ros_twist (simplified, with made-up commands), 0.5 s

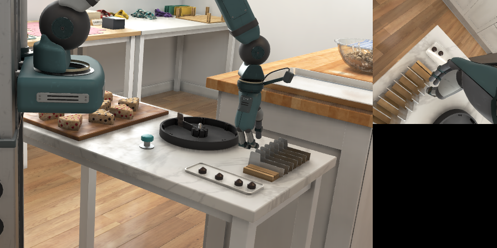R 545 -33 88, 45 41 -80, -59 -54 -60, 15, tips 15 32 124, 24 62 125, 6 62 125. Base. Camera 56 -1306 534, 22 93 -30, 98 -21 8

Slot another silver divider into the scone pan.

twist: {linear: {x: 0.008, y: 0.009, z: -0.060}, angular: {x: 0.00, y: 0.01, z: -0.02}}
gripper: {position: 0.015}
thumb: {thumb_x: 0.000, thumb_y: 0.000, thumb_z: 0.000}
index: {index_x: 0.000, index_y: 0.000, index_z: 0.000}
middle: {middle_x: 0.000, middle_y: 0.000, middle_z: 0.000}
cmd_vel: {linear: {x: 0.000, y: 0.000}, angular: {z: 0.000}}
